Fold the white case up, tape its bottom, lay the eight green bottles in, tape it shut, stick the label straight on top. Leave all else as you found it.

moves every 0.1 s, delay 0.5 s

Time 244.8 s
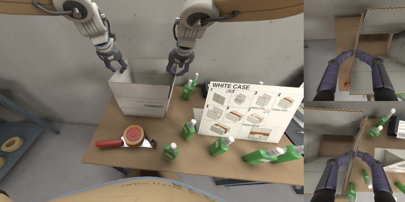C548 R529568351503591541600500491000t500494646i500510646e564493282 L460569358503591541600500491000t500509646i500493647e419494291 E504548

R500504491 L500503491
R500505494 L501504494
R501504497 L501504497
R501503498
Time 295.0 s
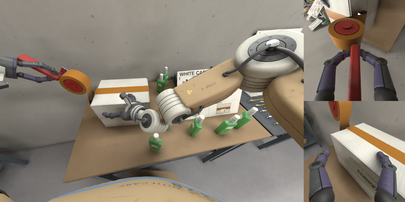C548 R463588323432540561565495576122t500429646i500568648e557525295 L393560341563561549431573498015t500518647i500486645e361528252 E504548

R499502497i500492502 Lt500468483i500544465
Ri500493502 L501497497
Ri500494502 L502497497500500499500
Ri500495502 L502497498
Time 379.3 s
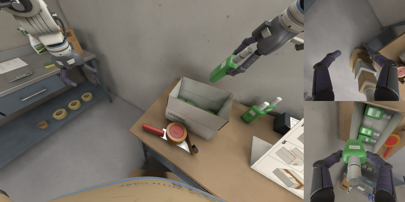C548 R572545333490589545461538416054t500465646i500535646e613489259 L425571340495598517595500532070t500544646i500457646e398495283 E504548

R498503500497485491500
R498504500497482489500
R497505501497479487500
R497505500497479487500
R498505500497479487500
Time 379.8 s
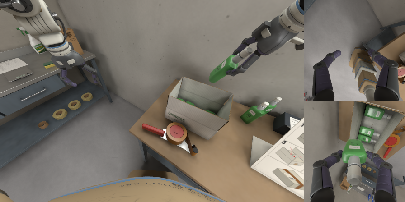C548 R572546334490589544467539414054t500465646i500535646e612489260 L425571340494598517595500532070t500544646i500457646e398495283 E504548

R498505500497479487500
R498505500497479487500
R497505500497479487500
R497505500497479487500
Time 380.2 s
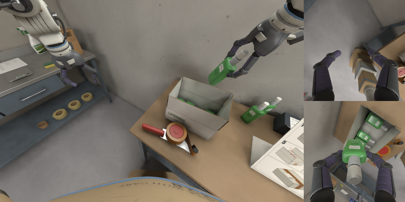C548 R571548334494592538497538407054t500465646i500535646e606487263 L425571340494598517595500532070t500544646i500457646e398495283 E504548

R497505500497479487500
R498505500497479487500e480495505
R498505500497479487500e480495505
R498505500497480488500e481497505
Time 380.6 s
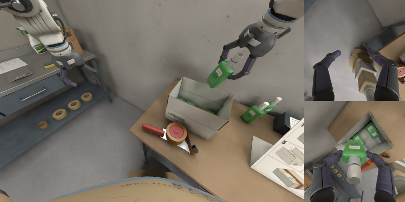C548 R570551335501595532532530410054t500465646i500535646e599485266 L425571339495598517595500532070t500544646i500457646e398495283 E504548

R498505500497480488500
R499503499498483490500
R498502499499487493500
R499501499499493496500
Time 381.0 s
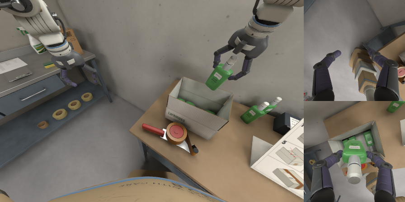C548 R570554335510595529563517424054t500465646i500535646e591483268 L425571339495598517595500532070t500544646i500457646e398495283 E504548

hold
hold
R501498498
hold
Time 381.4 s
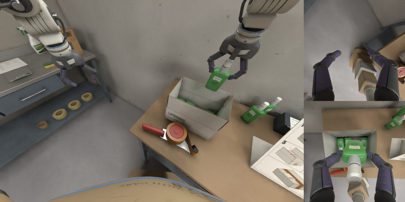C548 R569556336517594529582503443054t500465646i500535646e586482269 L425571339495598517595500532070t500544646i500457646e399495283 E504548

R501498498
R502498498
hold
hold
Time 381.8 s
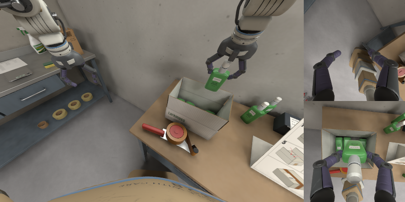C548 R569557336518594529585500447054t500465646i500535646e585482269 L425571339495598517595500532070t500544646i500457646e399495283 E504548

hold
R505512499502501499500t500521495i500469491
R509528499503501498500t500520495i500471492
R509541501t500519496i500473493
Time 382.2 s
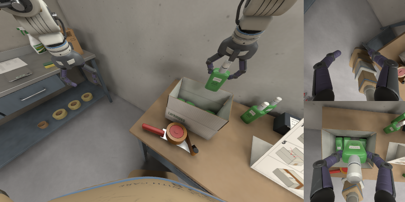C548 R569557336518594529585500447054t500465646i500535646e586482269 L425571339495598517595500532070t500544646i500457646e399495283 E504548

R506547502t500518496i500474493e512528524
R504549503t500517497i500475494e510532526
R504551503e510537527
R504549503501500500500i500476494
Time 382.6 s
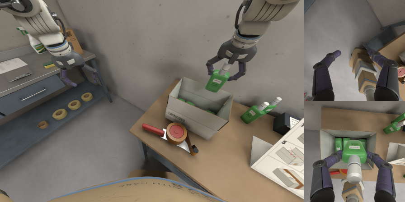C548 R571563336520593531584500446054t500465646i500535646e588484271 L425571340495598517595500532070t500544646i500457646e399495283 E504548

R504548504t500517496
R504543504e504535518
R504538504t500516496i500477494e507538516
R505532504e507535512
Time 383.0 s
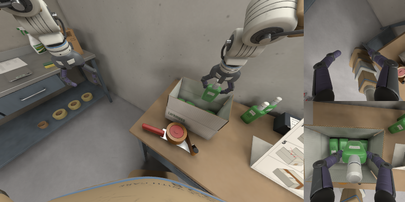C548 R573584338520593531584500446054t500464646i500535646e593496280 L425571339495598517595500532070t500544646i500457646e398495283 E504548

R504526504
R504518504
R503512502
R497507495498500502500
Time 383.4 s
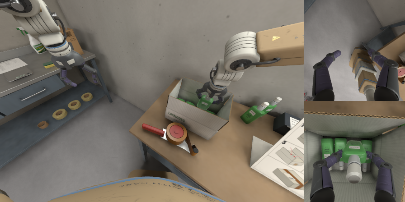C548 R574603340520593531584500446054t500464646i500535646e595511288 L425571339495598517595500532070t500544646i500457646e398495283 E504548

R491505487496500503500
R488505482494500504500
R489507482494500504500
R491509486494500504500
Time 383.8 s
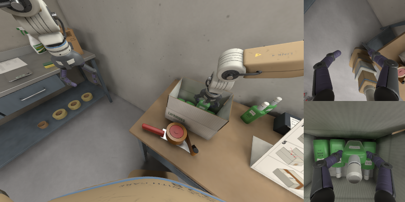C548 R576612342520593531584500446054t500464646i500535646e596519290 L425571339495598517595500532070t500544646i500457646e398495283 E504548

R493512490494500504500
R495514493494500505500
R498514495495500504500
R499515496496500502500
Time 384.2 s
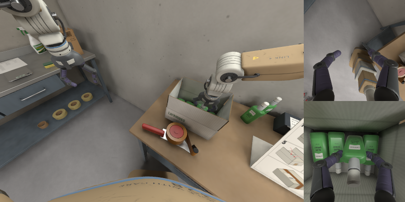C548 R572615336516596524584500446054t500464646i500535646e596520291 L425571339495598517595500532070t500544646i500457646e398495283 E504548

R499516497
R500513498500500501500
R501508499
R501503499
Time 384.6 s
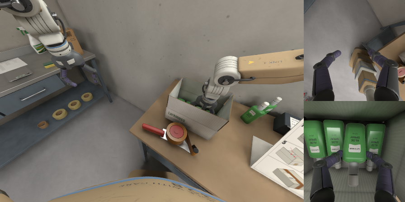C548 R569621333510598516584500445054t500464646i500535646e597524291 L425571339495598517595500532070t500544646i500457646e399495283 E504548

hold
hold
hold
hold
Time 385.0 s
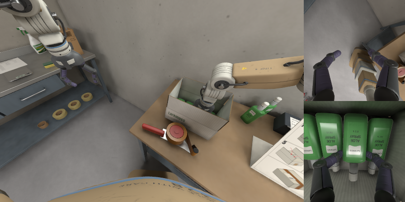C548 R569627333509599514584500445054t500464646i500535646e596528292 L425571339495598517595500532070t500544646i500457646e398495283 E504548

hold
R500498500
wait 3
Rt500508499i500488498
Rt500499500i500499500
Rt500498500i500502500
